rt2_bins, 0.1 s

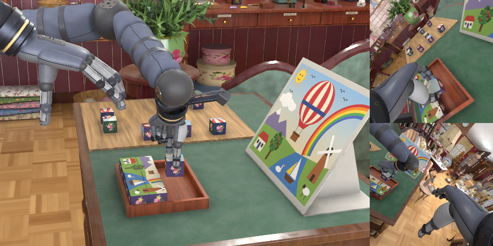R 444 -195 313, 20 6 -98, 93 32 21, 96, tips 15 -12 123, 21 106 124, 4 106 125, -13 107 122, -28 104 102. L 560 111 100, -1 1 -100, 22 -98 -1, 36, tips 15 -21 125, 23 -71 125, 6 -72 125, -10 -42 56, -22 -42 51. Camera 670 -951 578, -8 93 -35, 100 9 2

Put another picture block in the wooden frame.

0 128 128 128 128 128 128 0 128 128 128 128 128 128 128 128 128 128 128 128 128 128 128 130 119 127 128 129 135 200 128 128 128 128 128 128 128 128 128 128 128 128 128 128 128
